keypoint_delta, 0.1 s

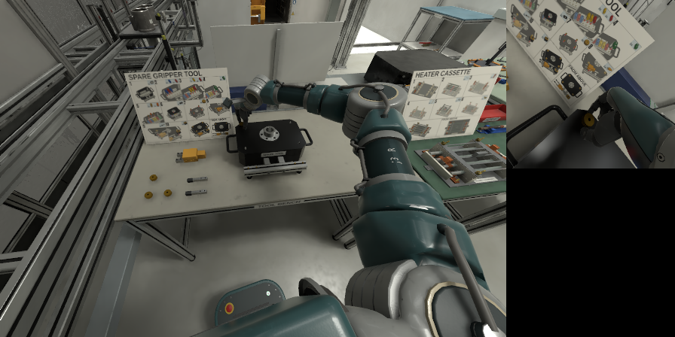R -48 466 609, -1 100 0, -47 -1 88, 17, tips 15 25 124, 16 68 126, 6 45 69, -10 41 62, -21 40 55. Base. Head -17 52. Camera 1422, 0 79 61, 100 0 0

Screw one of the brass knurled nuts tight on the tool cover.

R500500500498500505502500497t486504500i512496500m500500499r500500500l500500499 B500500500
